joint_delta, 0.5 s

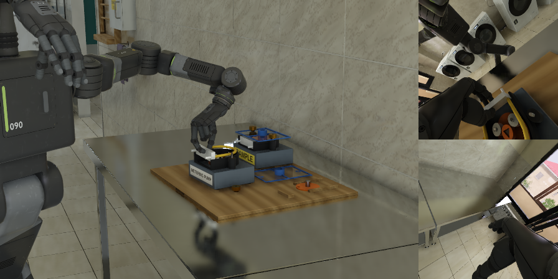R joints 112 42 -66 97 -99 105 -129, 461 -198 452, 0 0 -100, 100 0 0, 96, tips 15 -12 123, 21 106 124, 4 106 125, -13 107 122, -28 104 102. L joints 78 108 -91 93 126 -97 -131, 173 539 120, 10 -5 -99, 38 92 -1, 8, tips 15 -35 124, 23 -58 126, 6 -58 125, -10 -43 56, -22 -42 51. Torso joints 361. Camera 1436 -937 616, -63 74 -23, 77 64 -2

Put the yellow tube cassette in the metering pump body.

L497502479498504523477492t502484494i498509497m500507496r500500500l501501501
